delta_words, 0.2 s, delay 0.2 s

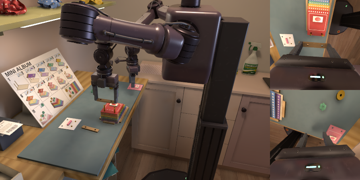R -9 529 1122, 0 100 0, -22 0 98, 54. L -124 466 816, 0 100 -1, 97 0 -26, 85. Base. Camera 615, 1 46 89, 100 -2 0

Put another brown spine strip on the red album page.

R right 34 down 22 away 87 cw 23 L right 12 down 5 away 24 ccw 1 close 11 B500500500
